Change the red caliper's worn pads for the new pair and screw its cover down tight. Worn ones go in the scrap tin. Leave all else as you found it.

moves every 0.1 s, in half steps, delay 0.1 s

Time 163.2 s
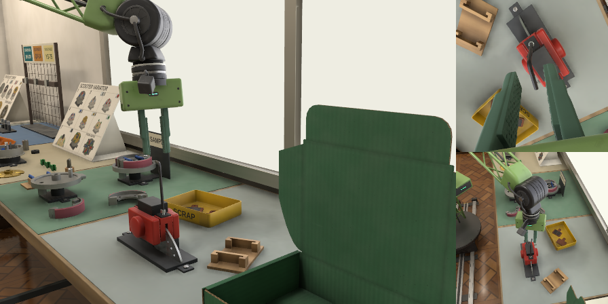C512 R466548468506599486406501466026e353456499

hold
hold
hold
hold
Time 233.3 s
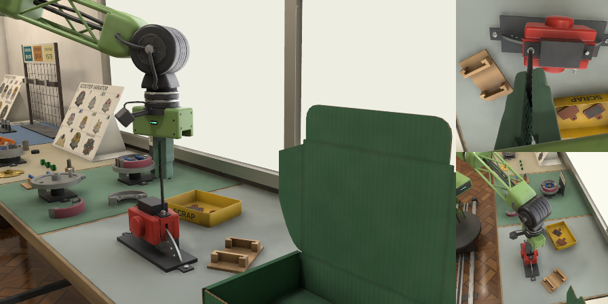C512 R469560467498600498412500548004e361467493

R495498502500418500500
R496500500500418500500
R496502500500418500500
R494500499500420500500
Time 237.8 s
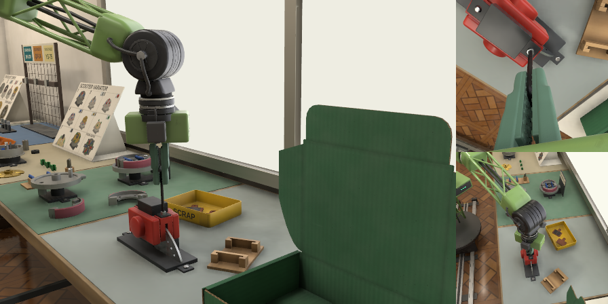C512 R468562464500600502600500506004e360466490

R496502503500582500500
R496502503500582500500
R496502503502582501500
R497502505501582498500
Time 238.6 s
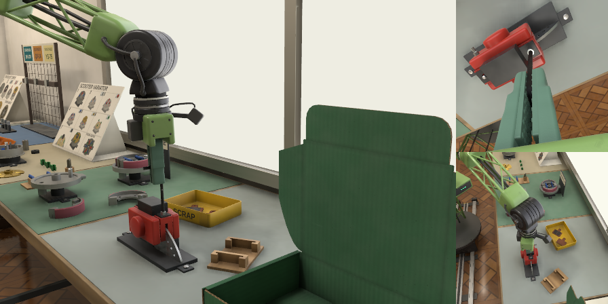C512 R466562465502600500536499407004e358463491

R502494501500494500500
R500490500500488500500
R500490500
R500492500
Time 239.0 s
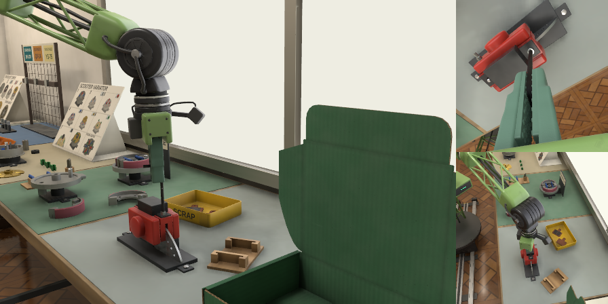C512 R466562465502600500531500405004e358463491

hold
hold
hold
R500500500500482500500
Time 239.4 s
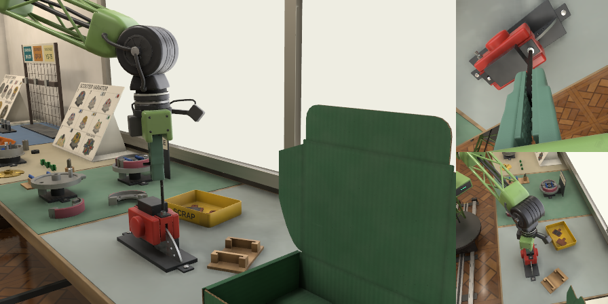C512 R466561465502600500532500405004e358463491

R501500498500460500500
R502500497500444500500
R502500497500432500500
R504500497500424500500
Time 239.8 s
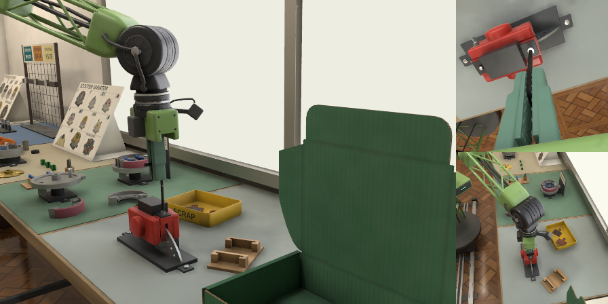C512 R467561464502600501560499420004e358463491

R504500497500422500500
R505500496500420500500
R504500497500418500500
R505500498500418500500
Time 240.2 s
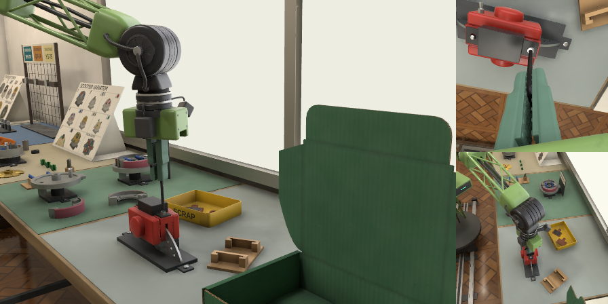C512 R467560464501600501592499461004e359465490

R504500500500420500500
R504500500500422500500
R504500500500424500500
R504500500500424500500
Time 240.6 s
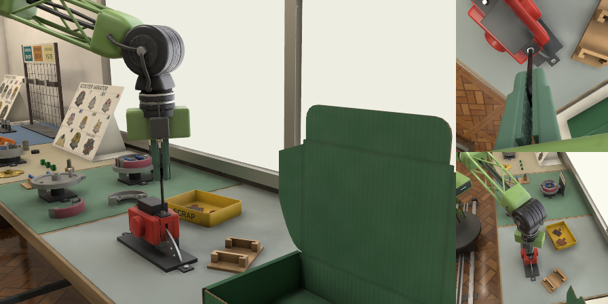C512 R468561464500600502596499527004e360466490

R505500503500422500500
R504500505500420500500
R503500504500418500500
R503500504500418500500
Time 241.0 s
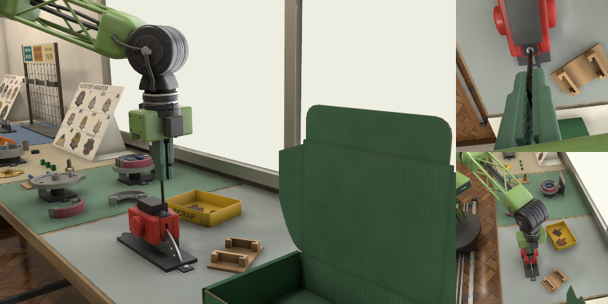C512 R469561464499600502565499576004e361467490

R502500505500420500500
R502502505499422502500
R500500504500424500500
R500500504500424500500
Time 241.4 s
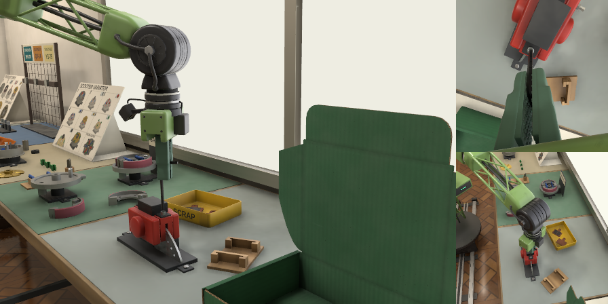C512 R470561465498600500511500599004e362468491

R500498504500422500500
R500500504500420500500
R498502503500418500500
R496500503500418500500
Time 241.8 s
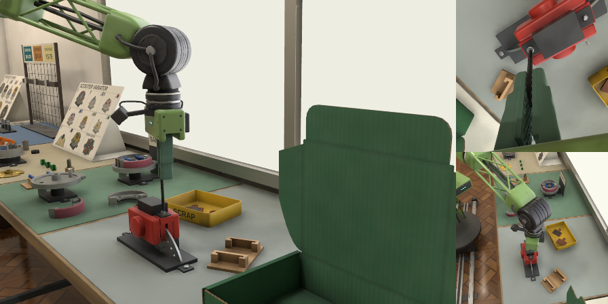C512 R470561466498600500454500589004e362468492

R495500504500420500500
R496498503500422500500
R496498503500426500500
R497500501500438500500
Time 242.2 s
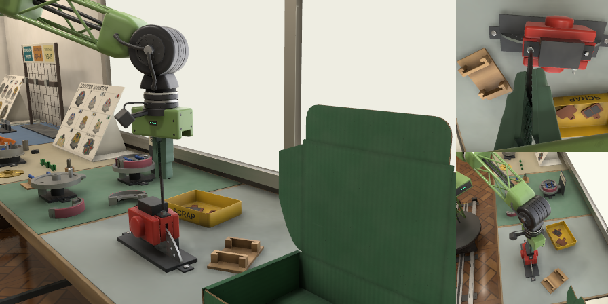C512 R469561467499600499412499547004e361466493

R497500501500454500500
R498500499500474500500
R500500500
hold
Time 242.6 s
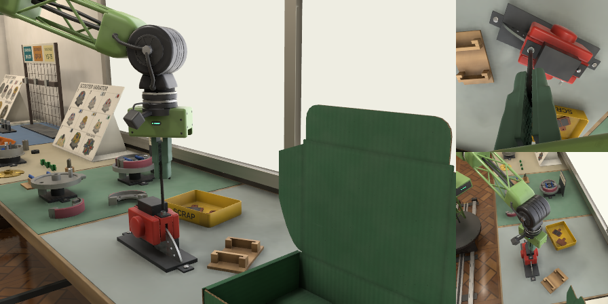C512 R468561467499600498402499520004e361466493

hold
R500502500
R500504500
R498508499
R498510499
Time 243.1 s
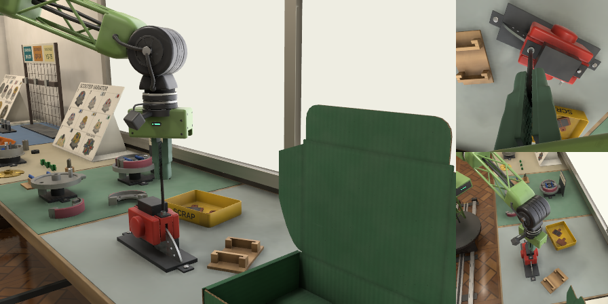C512 R468561467499600498402499520004e361466493

R500508500500510500500
R502506501500526500500
R503502499500544500500
R504502497500558500500
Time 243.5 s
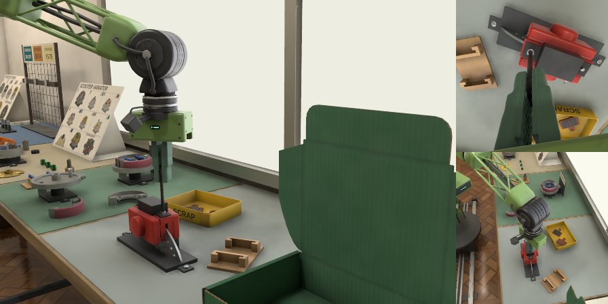C512 R468562467499600498406500533004e361466493

R503502499500556500500
R503502499500548500500
R503502499500542500500
R501502498501538498500
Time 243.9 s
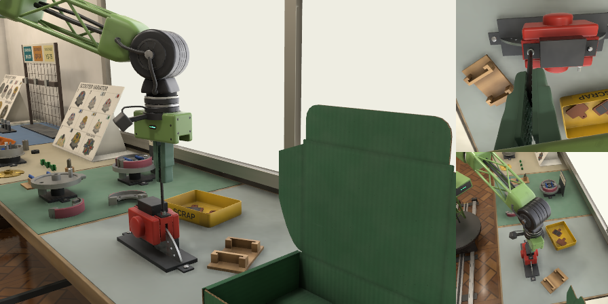C512 R469562467498600499425500566004e362467493

R501502498501538498500
R501502498500538500500
R501502498501532503500
R501502498502522501500
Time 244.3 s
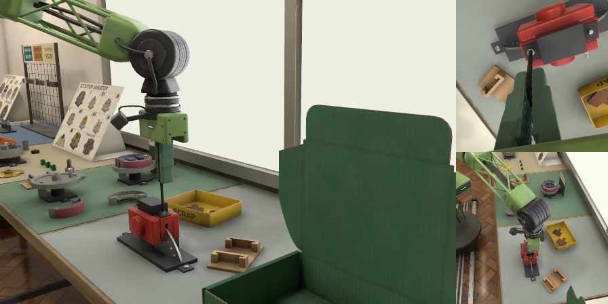C512 R469562466499600499445500584004e362467492

R500502500500514500500
hold
hold
hold
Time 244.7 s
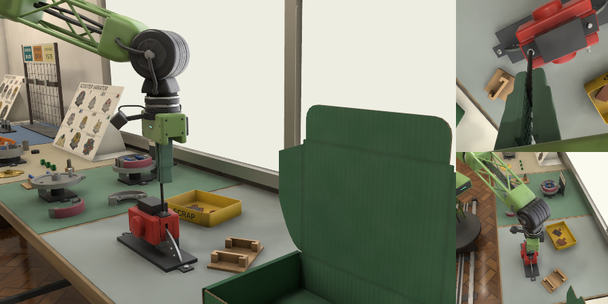C512 R469562466499600499452500588004e362468492

R500502500502508501500
R501502498502516501500
R501502498500518500500
R500502500500516500500
R500502500500512500500
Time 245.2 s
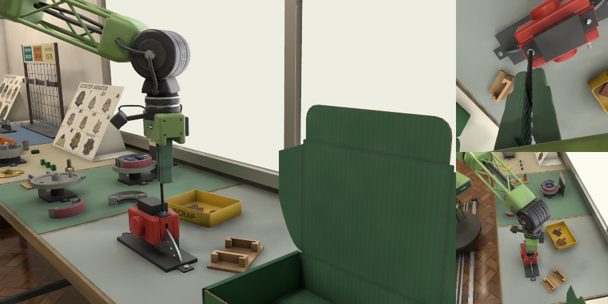C512 R469562466499600499459500591004e362468492

hold
hold
R500502500502506501500
R500502500502510501500
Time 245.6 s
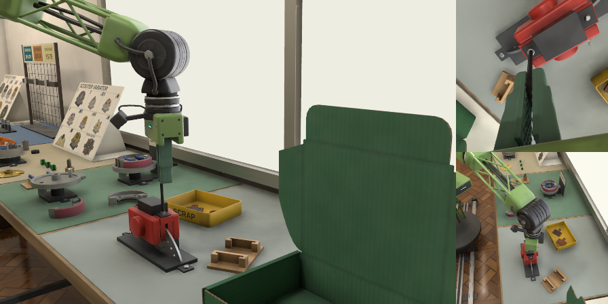C512 R469562466499600499462500593004e362468492

R500502500500514500500
R500502500500514500500
R500502500502510501500
hold
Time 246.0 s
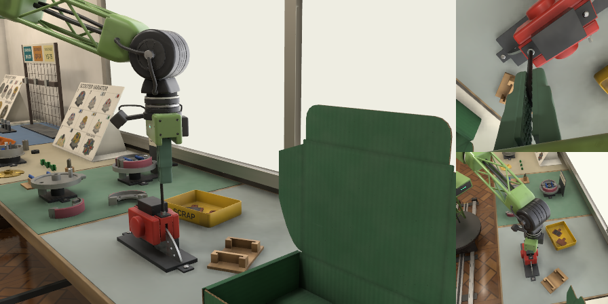C512 R470562466499600499469500595004e362468492

hold
R500502500499508502500
R500502500499512502500
R500502500500514500500
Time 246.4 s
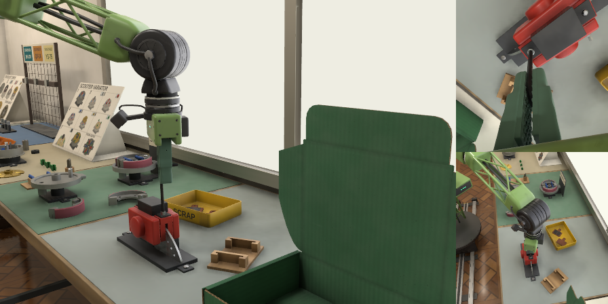C512 R470562466499600500471500596005e362468492

R500502500502514501500
R500502500502512501500
hold
hold
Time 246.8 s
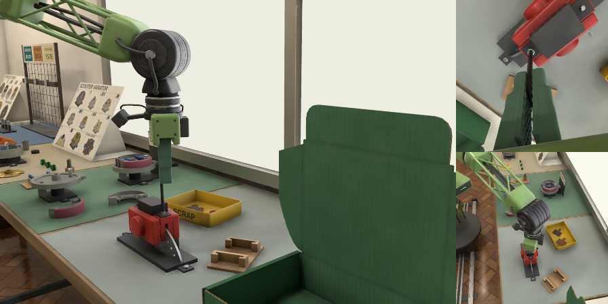C512 R470562466498600500478500598005e362468492

R500502500500494500500
R499502502500486500500
R499502502502482501500
R501502503502482501500
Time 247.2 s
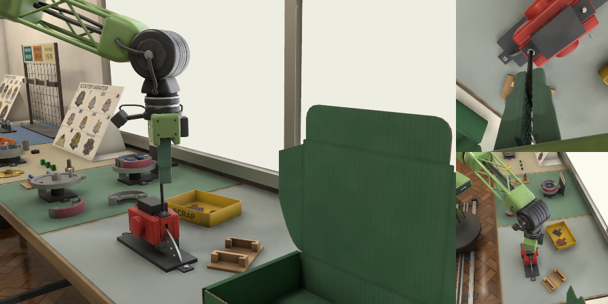C512 R469562466499600499474500596004e362468492

R500502500500488500500
R500502500500494500500
hold
hold
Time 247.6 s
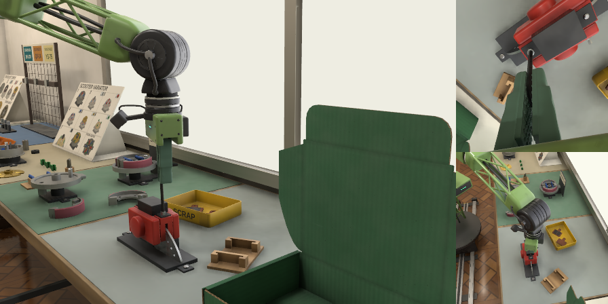C512 R469562466498600500465500594004e362468492

R500502500500500500518
hold
hold
hold
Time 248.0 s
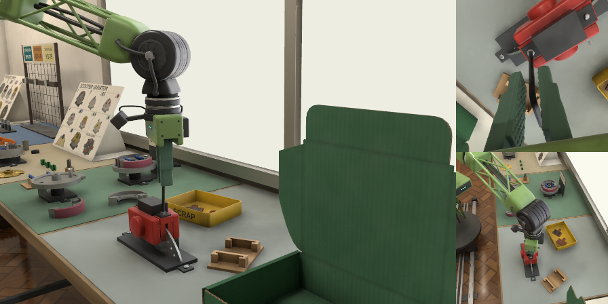C512 R469563466498600500465499594022e362468492

hold
hold
R502492501
R502482501
R499468502
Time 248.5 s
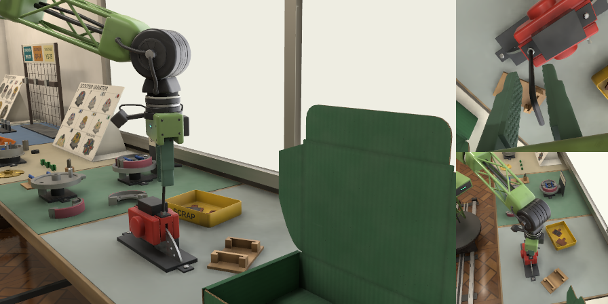C512 R470562466498600500465499594024e362468492

R499456502497502501500
R498452503493510501500
R494458506488520500500
R490470510479534500500
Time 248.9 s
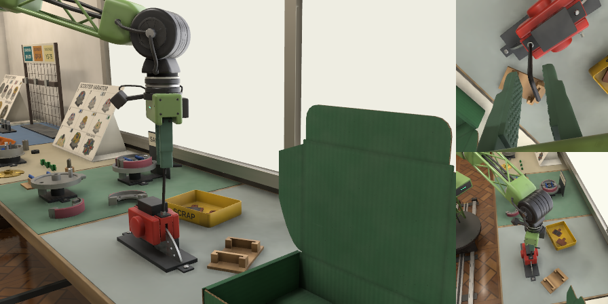C512 R469553467498600497470503595024e361466493

R487484515472546500500
R486492522465554497500
R485496519463556493500
R488500516464554487500
